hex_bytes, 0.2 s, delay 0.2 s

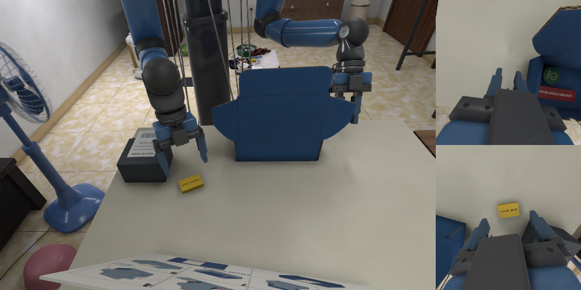R -119 443 449, 7 98 -16, -91 0 -41, 89. L 320 427 566, -5 86 -51, -100 -1 7, 28. Base. Camera 1323, -5 65 75, 100 8 0

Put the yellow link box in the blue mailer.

7F88088B67FB7FB8240C5800800800800800800B2F800800800
